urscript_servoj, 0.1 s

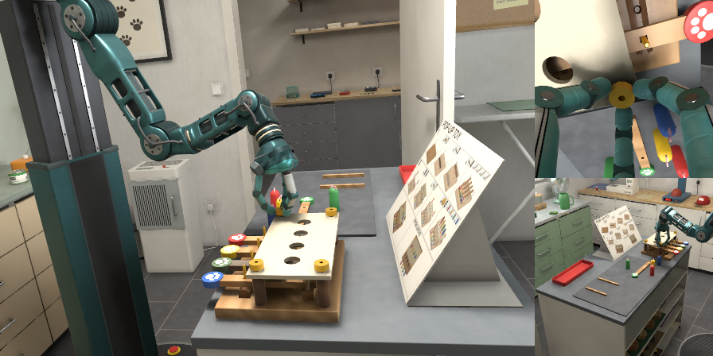R joints -14 20 94 -23 -81 -146, 535 70 116, 0 0 -100, -92 39 0, 24, tips 0 -23 152, 16 9 152, -17 10 153. Torso joints 768. Base. Camera 1058 -725 466, -55 79 -28, 83 54 -10
servoj([-0.2432, 0.3436, 1.6432, -0.4005, -1.4109, -2.5452])
rq_move(213)
set_thumb([0.000, -0.023, 0.152])
set_index([0.016, 0.009, 0.152])
set_middle([-0.017, 0.010, 0.153])
set_torso([0.768])
set_base([0.000, 0.000, 0.0000])

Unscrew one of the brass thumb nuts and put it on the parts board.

servoj([-0.2956, 0.4267, 1.5083, -0.6449, -1.6314, -2.0755])
rq_move(206)
set_thumb([0.000, -0.025, 0.152])
set_index([0.018, 0.010, 0.152])
set_middle([-0.018, 0.010, 0.153])
set_base([0.000, 0.000, -0.0001])
